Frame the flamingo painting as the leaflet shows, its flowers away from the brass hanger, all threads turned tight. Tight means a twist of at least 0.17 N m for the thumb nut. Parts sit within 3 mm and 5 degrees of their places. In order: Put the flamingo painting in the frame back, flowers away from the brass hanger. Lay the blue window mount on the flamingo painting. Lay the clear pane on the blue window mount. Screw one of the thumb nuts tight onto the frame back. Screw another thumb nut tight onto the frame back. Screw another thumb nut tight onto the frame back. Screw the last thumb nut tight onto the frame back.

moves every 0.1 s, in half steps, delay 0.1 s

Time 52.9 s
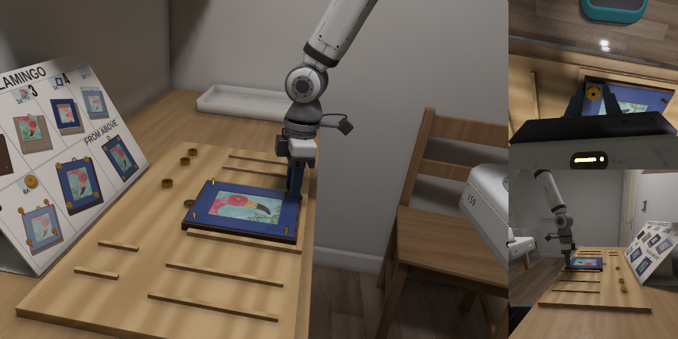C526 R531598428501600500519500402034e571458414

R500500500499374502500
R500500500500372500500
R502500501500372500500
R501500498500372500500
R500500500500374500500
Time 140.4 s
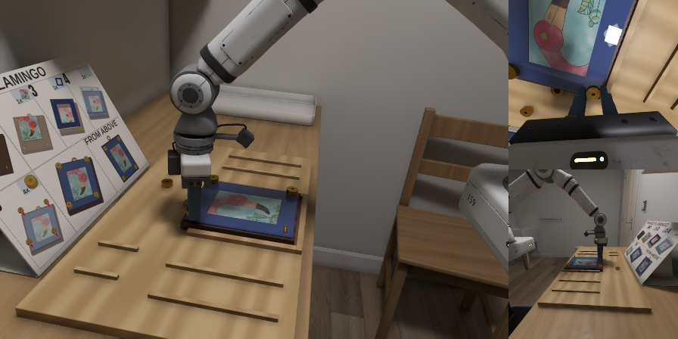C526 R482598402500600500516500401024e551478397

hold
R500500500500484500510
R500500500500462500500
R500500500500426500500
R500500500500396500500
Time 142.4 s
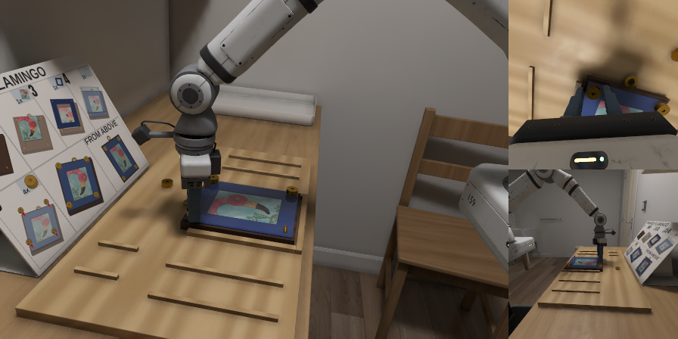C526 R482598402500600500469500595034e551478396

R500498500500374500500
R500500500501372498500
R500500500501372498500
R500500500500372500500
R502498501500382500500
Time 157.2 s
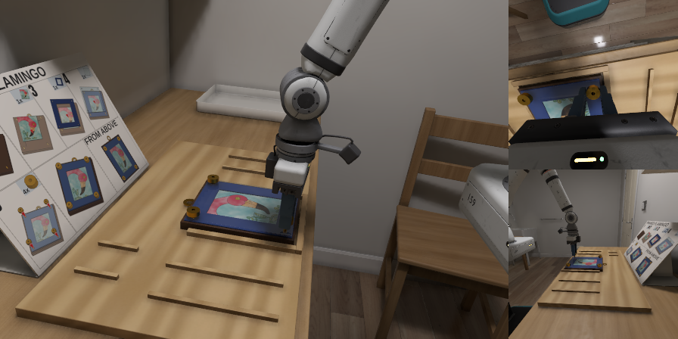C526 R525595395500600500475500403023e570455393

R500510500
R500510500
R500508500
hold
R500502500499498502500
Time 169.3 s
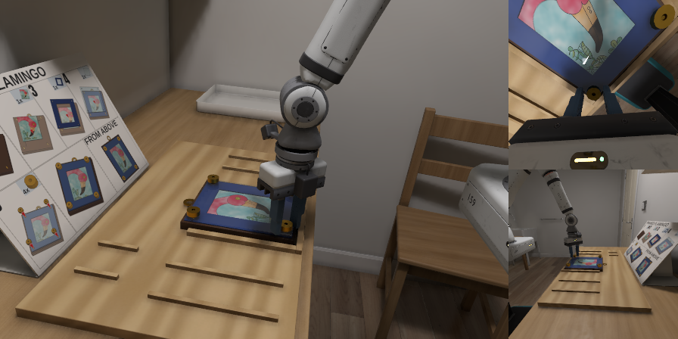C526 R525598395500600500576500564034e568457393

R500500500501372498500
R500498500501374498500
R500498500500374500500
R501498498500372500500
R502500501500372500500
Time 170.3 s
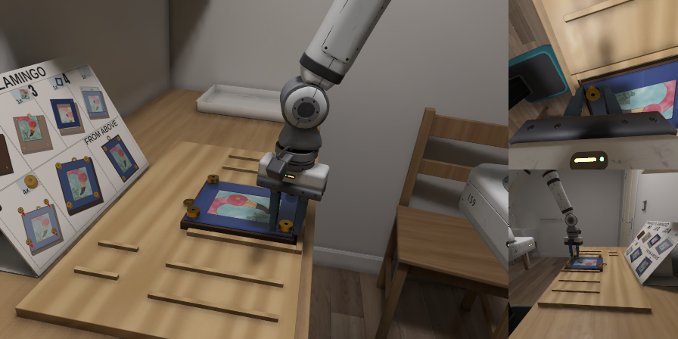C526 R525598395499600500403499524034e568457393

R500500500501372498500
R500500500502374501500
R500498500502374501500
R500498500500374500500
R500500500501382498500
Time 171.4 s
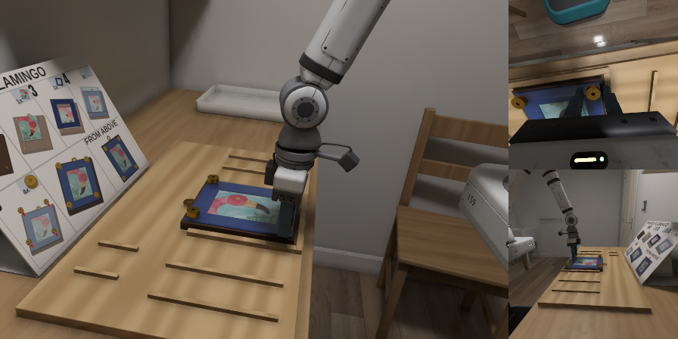C526 R525598395500600500476500403034e568457393

R500500500500524500500
R500500500500554500500
R500498500500590500500
R500498500499616502500
R500498500499624502500
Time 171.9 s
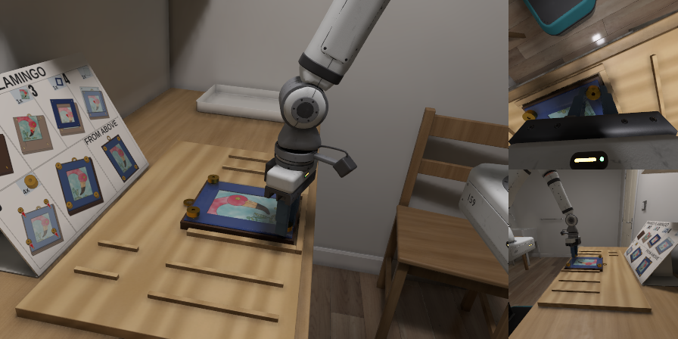C526 R525598395500600500452500412024e568457393

R500498500499626502500
R500498500497626501500
R500498500497610501500
R500498500499578502500
R500498500500554500500
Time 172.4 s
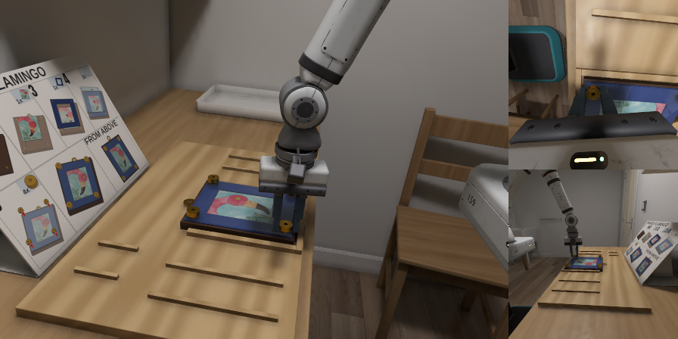C526 R525598395500600500400500508024e568457393

R500498500500544500500
R500498500499542502500
R500498500499542502500
R500498500500560500500
R500498500500590500500
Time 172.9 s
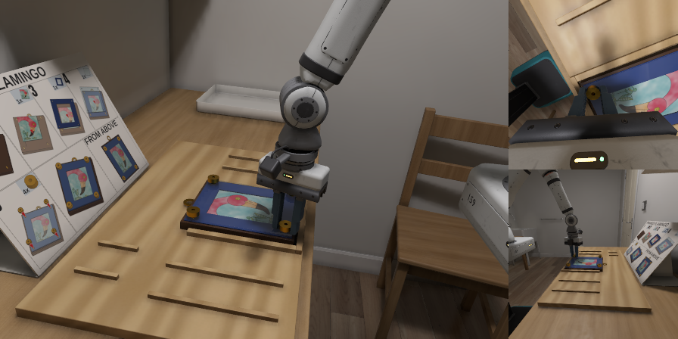C526 R525598395500600500412500548024e568457393

R500498500499614502500
R500498500499624502500
R500498500499628502500
R500500500500628500500
R499498502499626502500
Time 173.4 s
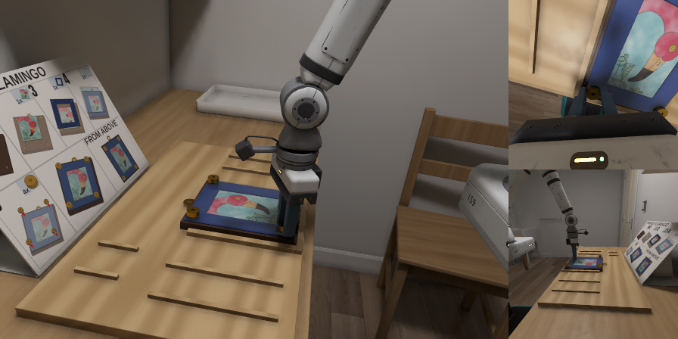C526 R525598395500600500487500599024e568457393

R499500502499626502500
R499500502499626502500
R499500502497628501500
R499500502499628502500
R499500502499628502500
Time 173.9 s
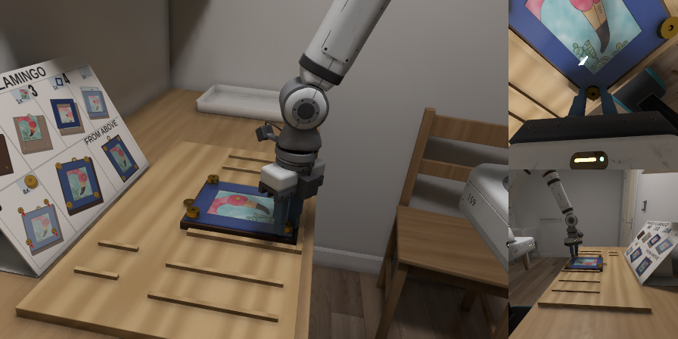C526 R525598395500600500582500557024e568457393

R499500502499626502500
R499500502499626502500
R499500502499626502500
R499500502499628502500
R500500500499628502500
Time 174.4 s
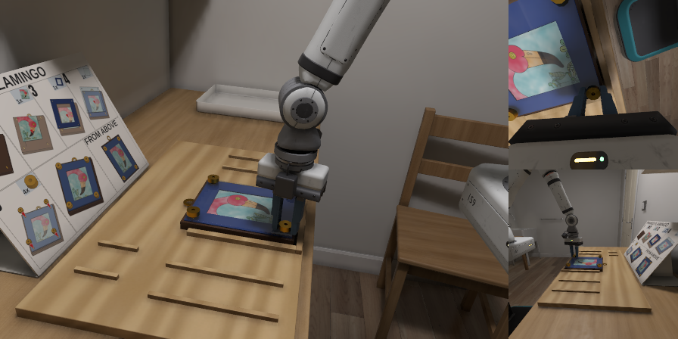C526 R525598395500600500588500452024e568458393

R502500501501628503500
R502498501502600501500
R502498501500554500500
hold
hold
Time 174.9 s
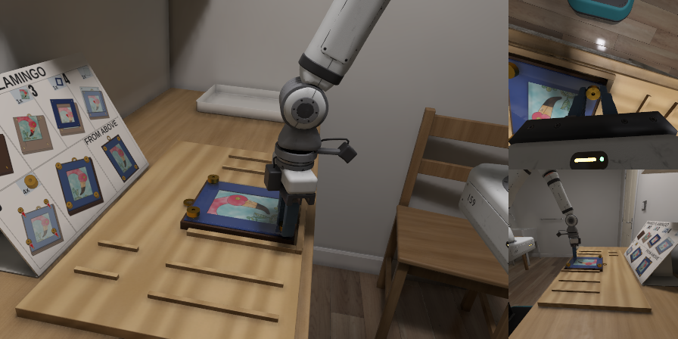C526 R525598395500600500520500402024e568457393

hold
hold
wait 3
R500496500500484500510
R500496500500464500500
R500498500500428500500
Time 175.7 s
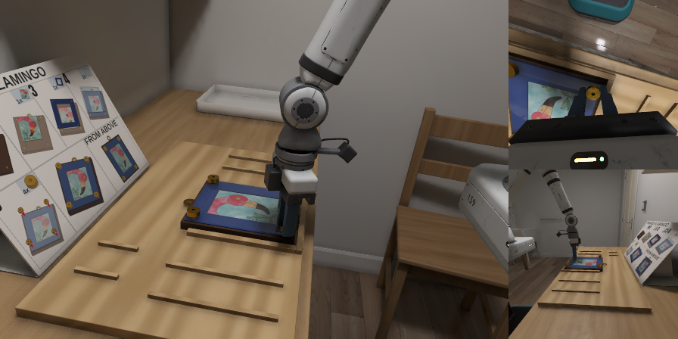C526 R525598395500600500524500403029e568457393

R502500501500396500500
R500500500501376498500
R500500500503374499500
R501500498502374501500
R501500498500374500500
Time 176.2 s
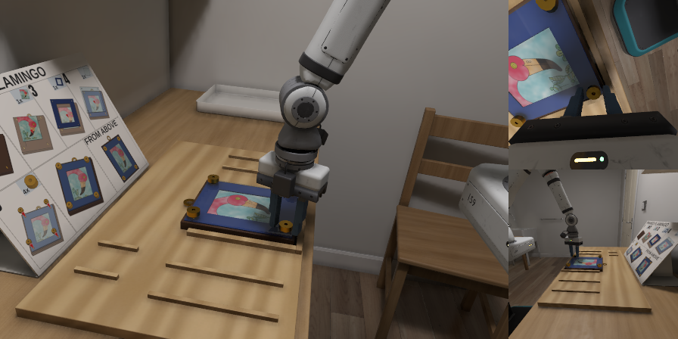C526 R525598395500600501592501461034e568457393

R502498501501372498500
R502500501501372498500
R500500500501372498500
R500500500500374500500
R500500500500374500500
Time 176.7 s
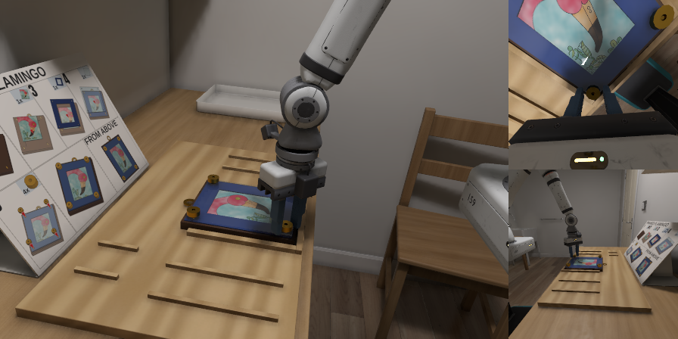C526 R525598395500600500576500565034e568457393

R500500500500374500500
R500498500503372499500
R500498500503372499500
R500500500503374499500
R500500500500374500500
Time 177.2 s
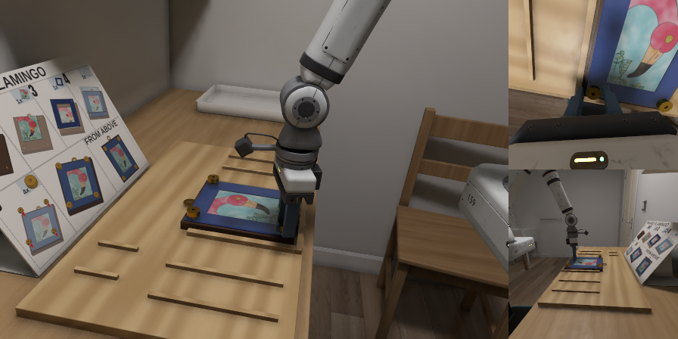C526 R525598395500600500476500597034e568457393

R500500500500374500500
R502498501501372498500
R502500501503372499500
R500500500502372501500
R500500500500374500500
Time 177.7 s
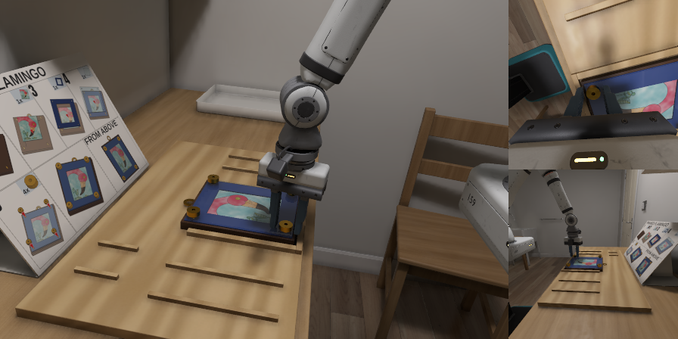C526 R525598395500600500403500523034e568457393

R500498500501374498500
R500500500501374498500
R500500500502374501500
R500500500500374500500
R500498500500380500500
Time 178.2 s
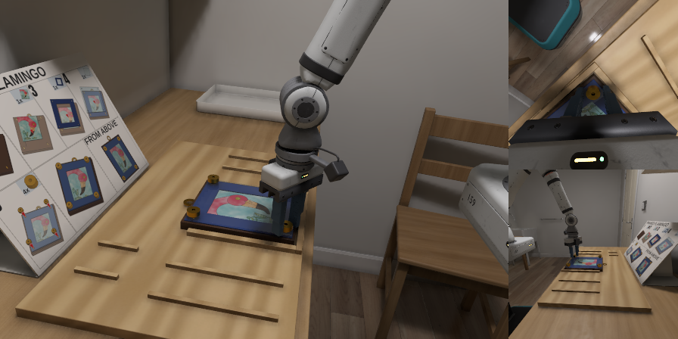C526 R525598395500600500427500432034e568457393

R500500500500422500500
R500500500500468500500
R500500500500494500500
hold
hold
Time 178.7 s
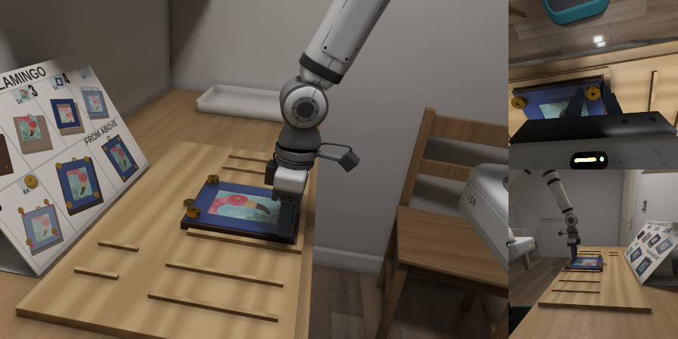C526 R525598395500600500476500403034e568457393

R500500500500516500481
R500500500500538500500
R500500500500574500500
R500498500500604500500
R501498498500622500500
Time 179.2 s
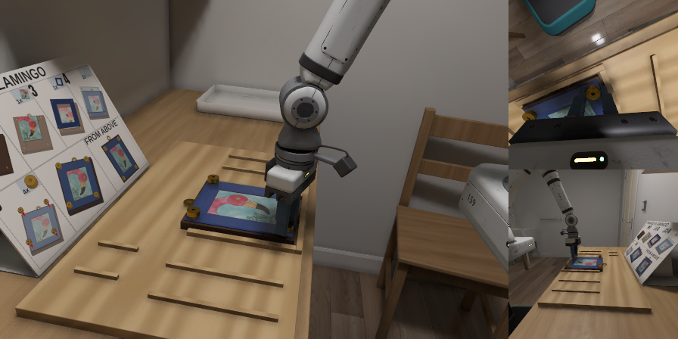C526 R525598395500600500444500417024e568457393

R501498498499626502500
R501498498499626502500
R500498500499626502500
R500498500497628501500
R500498500497628501500
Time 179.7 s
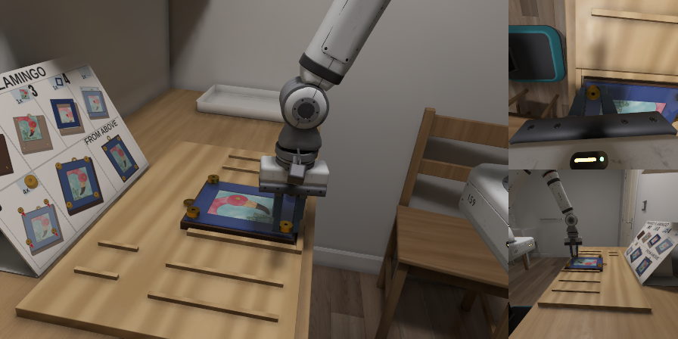C526 R525598395500600501400500501023e568457393

R500498500499628502500
R500500500500626500500
R500498500499626502500
R500498500499626502500
R500498500499628502500
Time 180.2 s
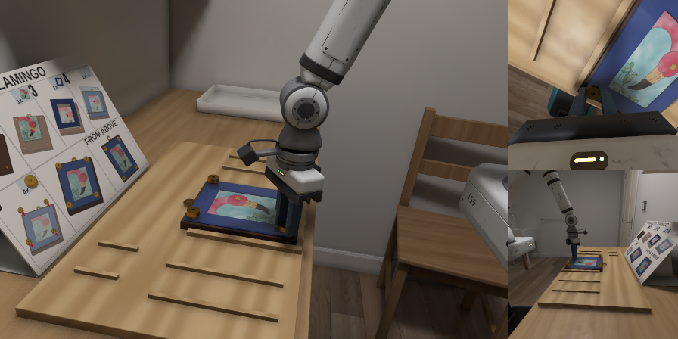C526 R525598395500600500455500589023e568457393

R500498500499628502500
R500498500497628501500
R499498502497626501500
R499500502499626502500
R499500502499622502500
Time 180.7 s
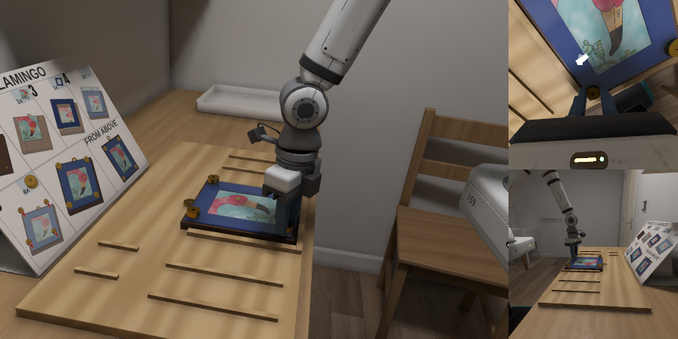C526 R525598395500600500568500573023e568457393

R500500500499596502500
R500498500499564502500
R500498500499546502500
R500498500499542502500
R500498500499542502500
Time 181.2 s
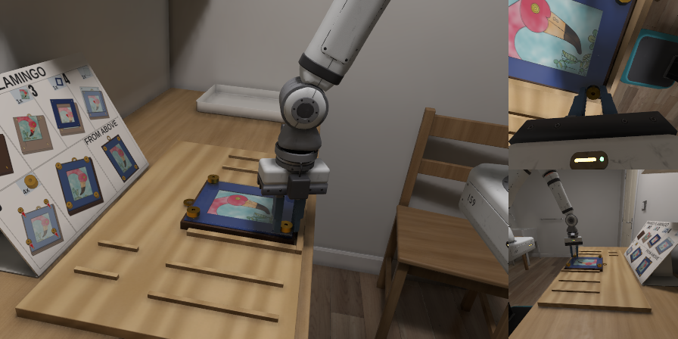C526 R525598395500600500599500514023e568457393

R500498500499548502500
R500498500499574502500
R500500500499604502500
R500500500499622502500
R500500500499626502500
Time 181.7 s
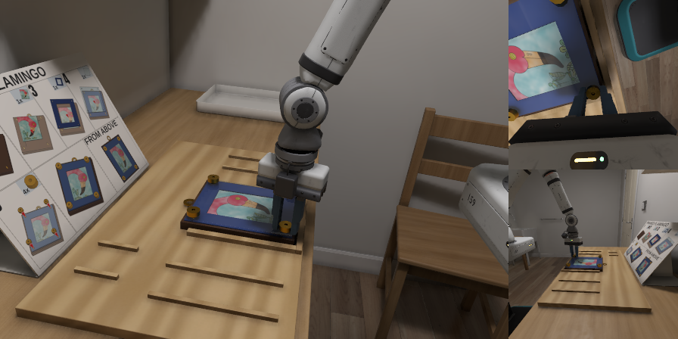C526 R525598395500600500588500452023e568457393

R502500501499628502500
R502500501500620500500
R502498501500578500500
R502498501500532500500
hold
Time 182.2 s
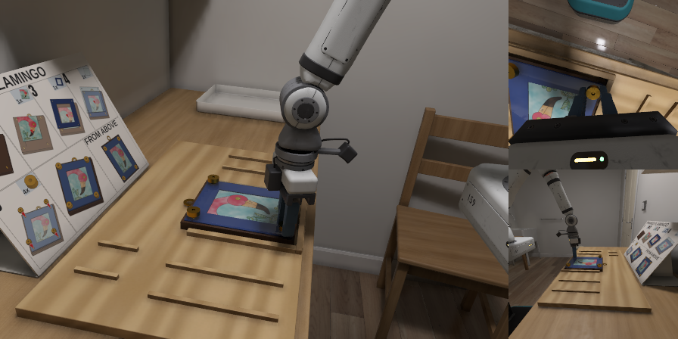C526 R525598395500600500518500402023e568457393

hold
R500498500500484500511
R500498500500464500500
R500498500500428500500
R500498500501396498500
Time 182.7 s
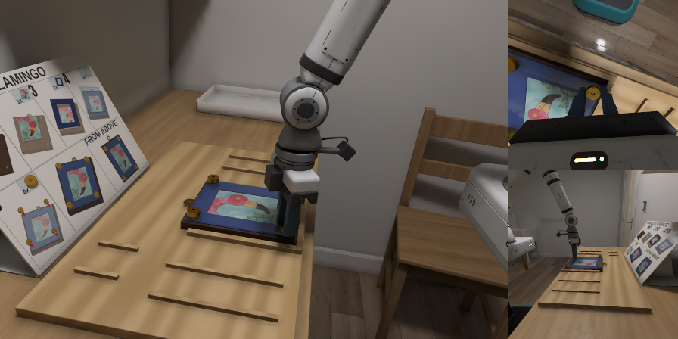C526 R525598395500600500532500405029e568457393

R500500500501378498500
R501500498500374500500
R500500500500374500500
R500500500502376501500
R500500500502376501500
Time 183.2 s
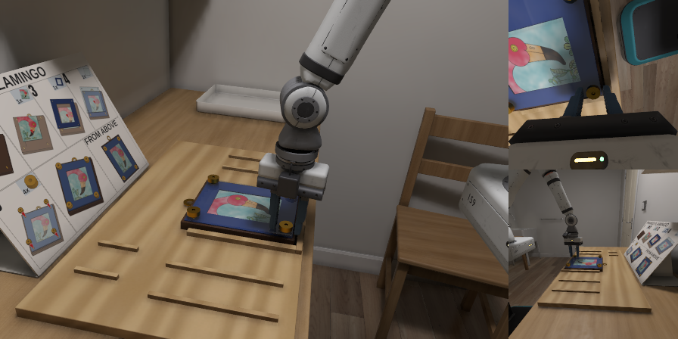C526 R525598395500600500598500481034e568457393

R500500500501374498500
R502498501501374498500
R500500500501374498500
R500500500500376500500
R500500500500376500500
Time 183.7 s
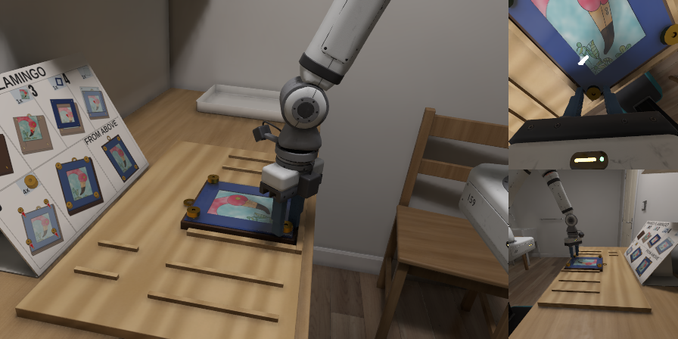C526 R525598395500600500562500578034e568457393

R500500500502376501500
R500498500503374499500
R501500498503374499500
R500500500501374498500
R502500501501374498500
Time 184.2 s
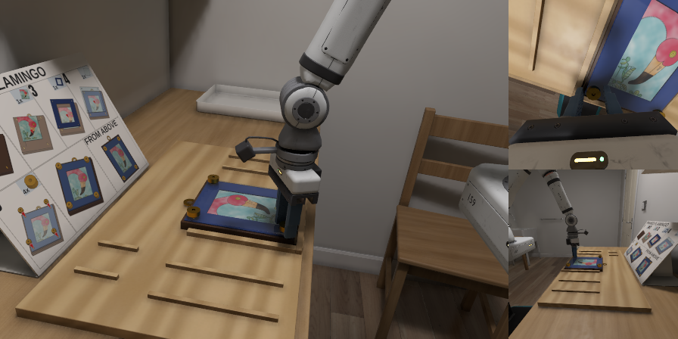C526 R525598395500600500460499592034e568457393

R500498500500376500500
R500498500500376500500
R500500500502374501500
R500500500503374499500
R500500500501382498500
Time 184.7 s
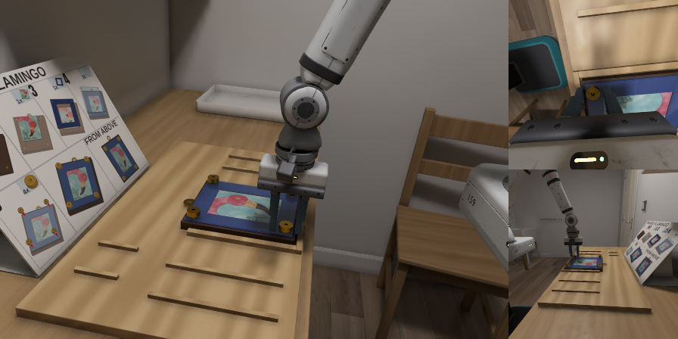C526 R525598395499600500400499507034e568457393

R500500500500424500500
R500500500500468500500
hold
hold
hold
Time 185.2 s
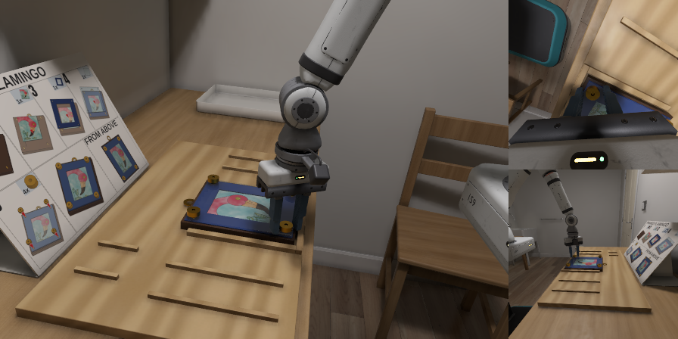C526 R525598395500600500407500463034e568457393

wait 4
R500500500500516500481
R500500500499536502500
R500500500499572502500
R499500502499602502500
R499500502500620500500
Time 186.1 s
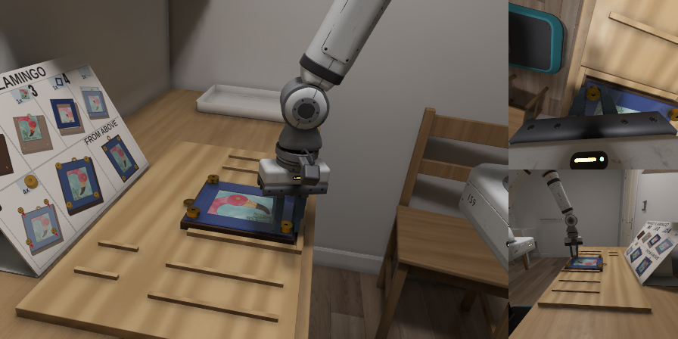C526 R525598395500600500402500478024e568457393

R499500502500624500500
R500500500499626502500
R500500500499626502500
R500500500499626502500
R500500500499624502500
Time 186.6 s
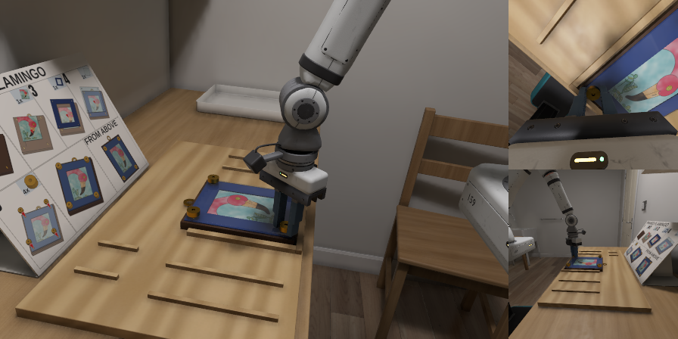C526 R525598395500600501441499580023e568458392

R500500500497624501500
R500500500497626501500
R500500500499626502500
R500500500499626502500
R500500500499624502500
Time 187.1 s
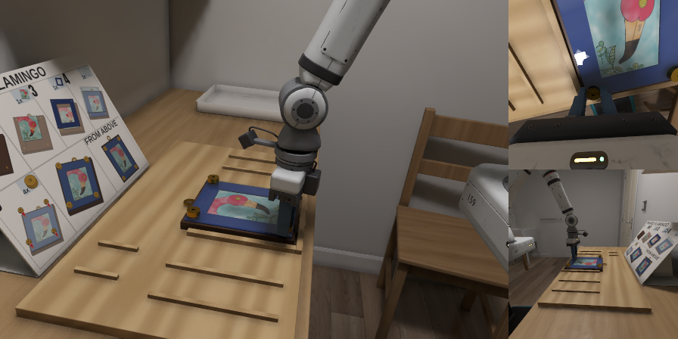C526 R525598395500600501543499590023e568458393

R501500498497624501500
R501500498499626502500
R500500500500496500500
hold
hold
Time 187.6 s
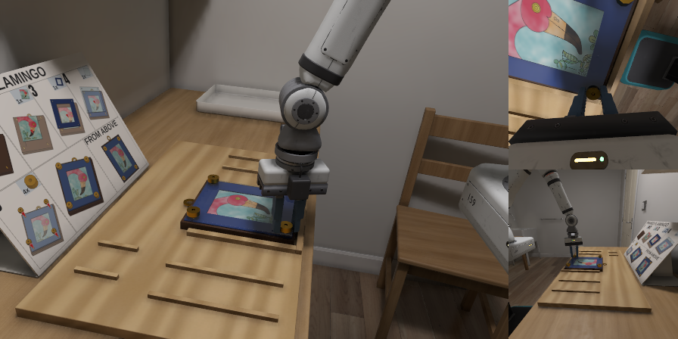C526 R525598395500600501596500529024e568458393

hold
hold
R500500500500526500500
R500500500500554500500
R500500500500570500500
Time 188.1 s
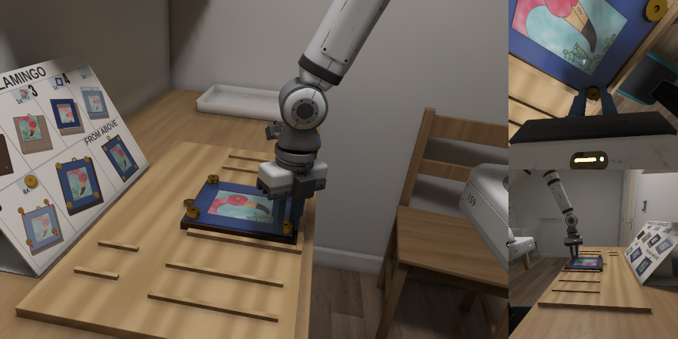C526 R525598395500600500590500543023e567458393

R500500500500572500500
R500500500500568500500
R500500500499560502500
R500500500501538503500
hold
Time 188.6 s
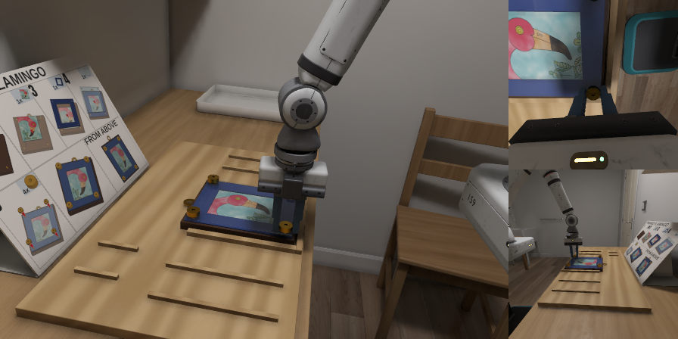C526 R525598395501600500599499487024e567458393

R500498500500504500500
hold
hold
hold
R500498500500512500500
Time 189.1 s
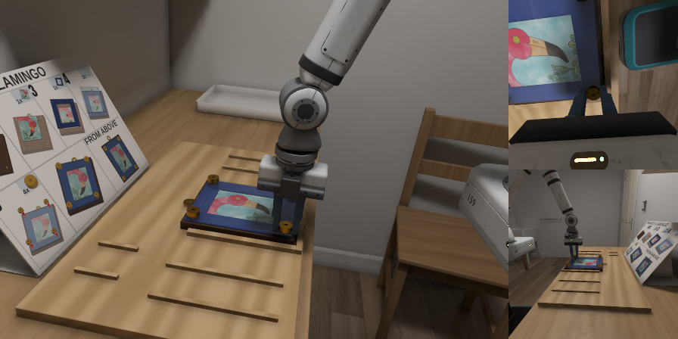C526 R525598395500600501598500481023e568458393

R500498500500522500500
R500498500500520500500
hold
hold
R500500500500502500520
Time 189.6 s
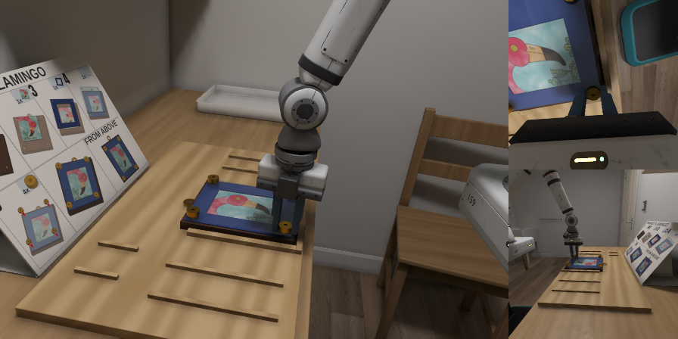C526 R525598395500600501596500471024e568458393

hold
hold
hold
hold
hold
R502494501
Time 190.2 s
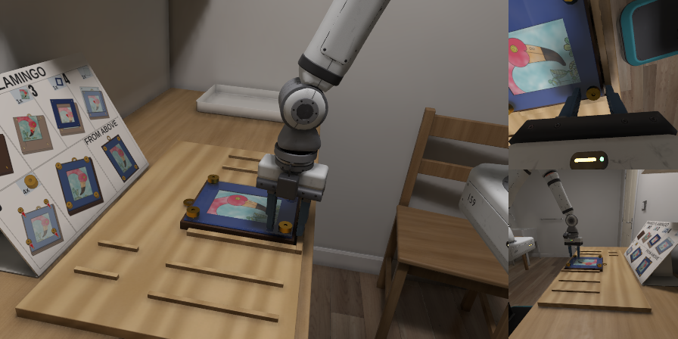C526 R525598395500600501596500471044e567458393

R502474501
R500448500
R500416500
R500392500
R500378500
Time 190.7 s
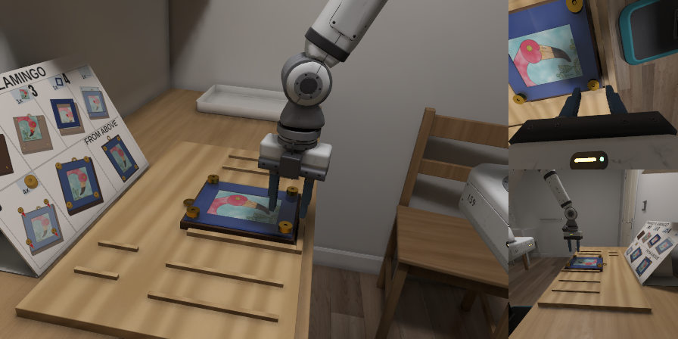C526 R525586395500600501596500470044e574452392

R500378500
R500398500
R500426500
R500462500
R500486500
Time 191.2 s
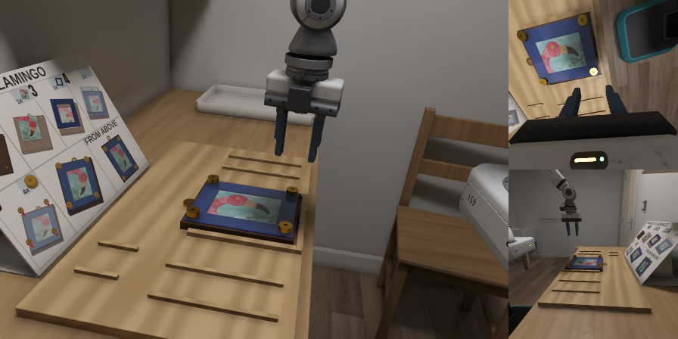C526 R525561395500600500596500471044e592441392

hold
R500500500500498500500
hold
hold
hold
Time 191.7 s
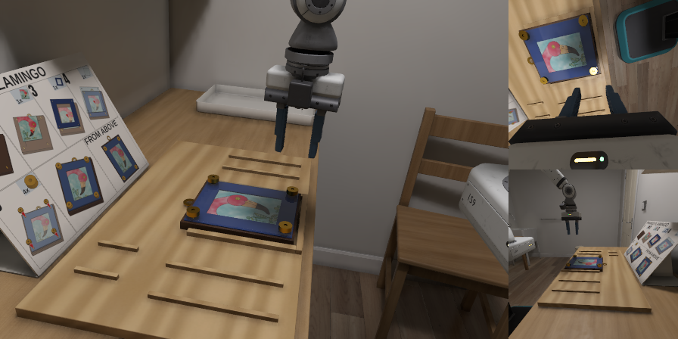C526 R525561395500600500596500471044e593440392

hold
hold
hold
hold
hold
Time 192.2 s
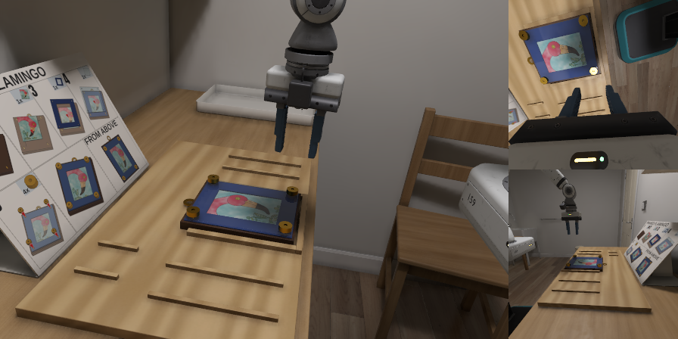C526 R525561395500600500596500471044e593440392

hold
hold
hold
hold
hold
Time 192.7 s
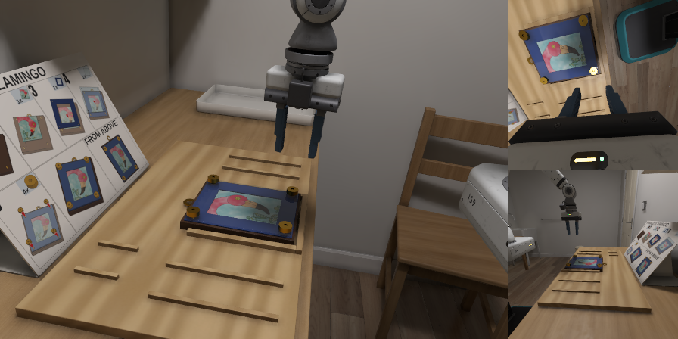C526 R525561395500600500596500471044e593440392

done
